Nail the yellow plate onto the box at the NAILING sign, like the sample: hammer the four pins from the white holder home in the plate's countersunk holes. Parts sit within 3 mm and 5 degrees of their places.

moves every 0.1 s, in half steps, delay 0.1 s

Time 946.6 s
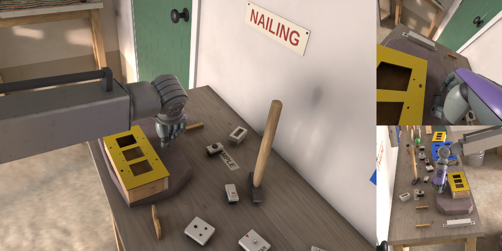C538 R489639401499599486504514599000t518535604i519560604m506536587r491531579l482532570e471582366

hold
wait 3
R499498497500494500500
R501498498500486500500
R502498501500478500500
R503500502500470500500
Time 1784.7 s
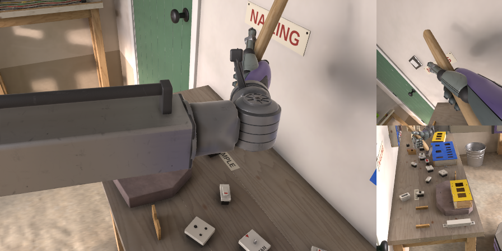C538 R521574391449526582585497553000t579583583i521534569m505535573r489532575l473536570e499565328

R437510545462486485500
R437510545464486486500
R438510543464486486500
R436512542464484486500
R436516539462484485500
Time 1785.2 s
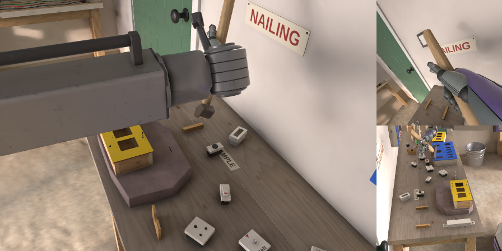C538 R506579402445554564578505563000t579583583i521534569m505535573r489532575l473536570e490555342

R435518536464486486500
R436522535464486486500
R434524531464484486500
R435528526461484486500
R436530525462486485500
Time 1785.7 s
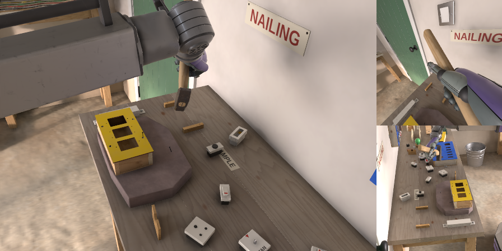C538 R490586411446575537570516569000t579583583i521534569m506535574r489532575l473536571e478548358

R436532525464486486500
R434532524464484486500
R435534522464484486500
R434536521464486486500
R435538522464486486500
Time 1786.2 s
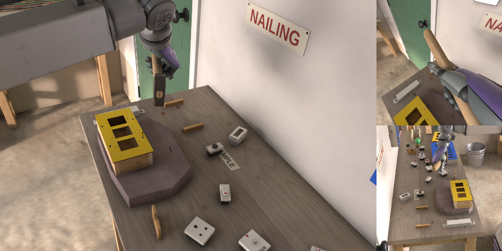C538 R474595417452588506564530571000t578583583i521534569m506535574r489532575l473536571e463547375

R438542521466486487500
R454552515473490490500
R471558507483494493500
R490548501
R497534498
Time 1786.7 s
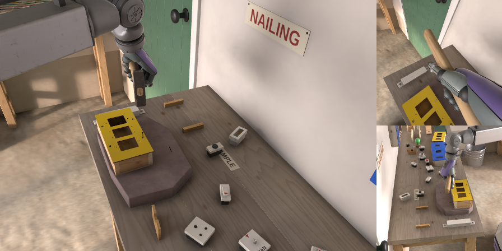C538 R462608420461590481561541568000t578584583i521534569m506535574r489532575l473536571e450554390

R499516497
hold
hold
hold
hold
R499494497499500497500
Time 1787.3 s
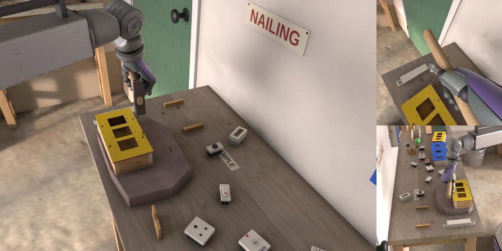C538 R461614421461590480560541568000t578584583i521534569m506535574r489532575l473536571e449558390

hold
hold
hold
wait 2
R501496496
hold
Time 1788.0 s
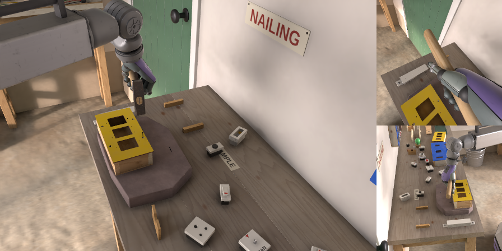C538 R461614421462590480560541568000t578584583i521534569m506535574r489532575l473536571e449558390

hold
hold
R499486497498498499500
R501476498
R501460498500498500500
R500452500501498498500
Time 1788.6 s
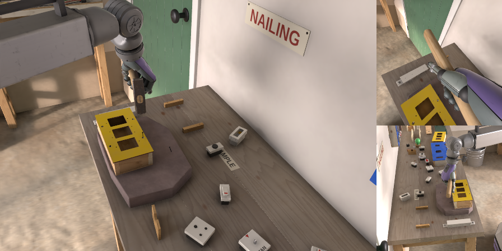C538 R462612420462590480560541569000t578584583i521534569m506535574r489532575l473536571e449557390

R498454499501498498500
R498466499500498500500
R499480497
R501510498
R501630498
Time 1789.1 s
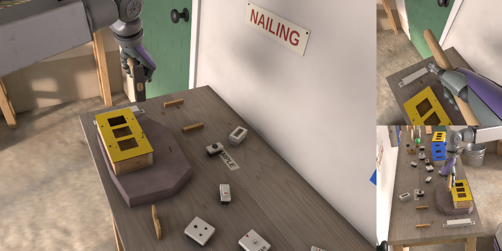C538 R462604421462590481559540570000t578584583i521534569m506535574r489532575l473536571e450550390

R501714498
R499570497l500499498
R499348497
R496302495i500500496r500499495
R496422495l500500498
